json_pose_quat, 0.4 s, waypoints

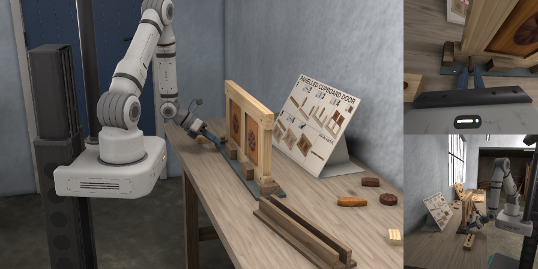R 333 348 44, 80 6 -60, 33 -88 34, 13. Base. Camera 544 -1542 739, -13 93 -33, 99 13 -2
{"arm": {"position": [0.333, 0.348, 0.044], "rotation": [0.081, 0.865, 0.230, 0.439], "gripper": 0.013}, "base": [0.000, 0.000, 0.000]}

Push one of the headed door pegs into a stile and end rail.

{"arm": {"position": [0.343, 0.352, 0.044], "gripper": 0.000}}
